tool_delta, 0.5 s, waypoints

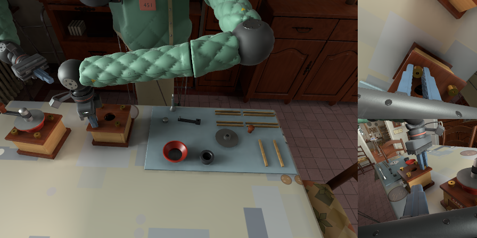R -478 532 654, 84 22 -50, -52 0 -86, 0. L -287 600 506, 0 100 0, -27 0 96, 18. Base. Camera 716, 2 75 66, 100 -3 0

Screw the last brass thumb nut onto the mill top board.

R500500500500500500501 L500500498500500376515 B500500500
